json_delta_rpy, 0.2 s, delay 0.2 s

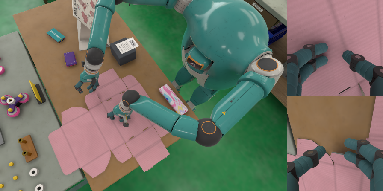R 656 -193 868, 42 -1 -91, -91 -1 -42, 29, tips 0 -24 146, 12 23 147, -12 22 146. L 589 6 824, 29 -12 -95, 87 -38 31, 23, tips 0 21 145, 12 -19 146, -12 -19 146. Base. Camera 653 271 1678, -26 -32 -91, -84 54 5

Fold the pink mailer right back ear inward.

{"right": {"position": {"x": 1.4, "y": -11.0, "z": -9.1}, "rotation": {"roll": 6.2, "pitch": 2.0, "yaw": 1.4}, "grip": 0.25, "middle": {"middle_x": 0.0, "middle_y": -1.0, "middle_z": -0.1}}, "left": {"grip": 0.26, "middle": {"middle_x": 0.0, "middle_y": -0.9, "middle_z": -0.3}}}
